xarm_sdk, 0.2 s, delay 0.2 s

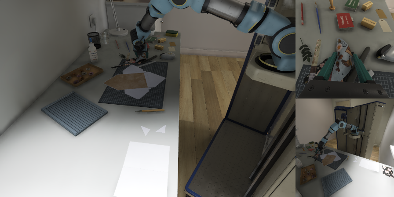R 68 -840 759, -58 -31 -75, -47 88 -1, 54. Camera 976 -152 1298, -64 -46 -62, -58 81 0
arm.set_servo_cartesian([68.3, -840.4, 758.8, -179.5, -41.1, -152.3])
arm.set_gripper_position(571)

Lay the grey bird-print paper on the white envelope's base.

arm.set_servo_cartesian([75.1, -836.6, 805.6, -179.0, -41.0, -152.6])
arm.set_gripper_position(569)
